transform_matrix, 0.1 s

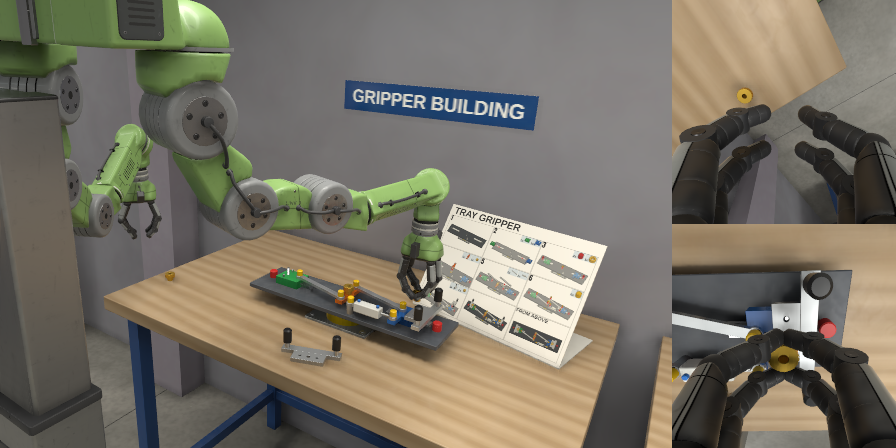R 615 -360 983, -1 0 -100, 1 -100 0, 0, tips 19 -6 146, 18 6 146, -18 6 146, -18 -6 146. L 426 401 1011, 0 0 -100, -83 55 0, 23, tips 19 19 146, 18 -19 146, -18 -19 146, -18 18 146. Base. Camera -469 -825 1534, 80 52 -32, 55 -83 4
right matrix: 1.000 0.012 -0.011 0.615 0.012 -1.000 0.005 -0.360 -0.011 -0.005 -1.000 0.983; gripper: 0.000; thumb: 0.019 -0.006 0.146; index: 0.018 0.006 0.146; middle: -0.018 0.006 0.146; ring: -0.018 -0.006 0.146
left matrix: -0.552 -0.834 0.000 0.426 -0.834 0.552 0.001 0.401 -0.001 0.000 -1.000 1.011; gripper: 0.023; thumb: 0.019 0.019 0.146; index: 0.018 -0.019 0.146; middle: -0.018 -0.019 0.146; ring: -0.018 0.018 0.146
base: 0.000 0.000 0.000

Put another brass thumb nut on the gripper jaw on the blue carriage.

right matrix: 1.000 0.012 -0.003 0.616 0.012 -1.000 -0.002 -0.364 -0.003 0.002 -1.000 0.983; thumb: 0.019 0.002 0.142; index: 0.018 -0.006 0.140; middle: -0.018 -0.006 0.141; ring: -0.018 0.006 0.140
left matrix: -0.552 -0.834 0.000 0.426 -0.834 0.552 0.000 0.401 0.000 0.000 -1.000 1.011; index: 0.018 -0.020 0.146
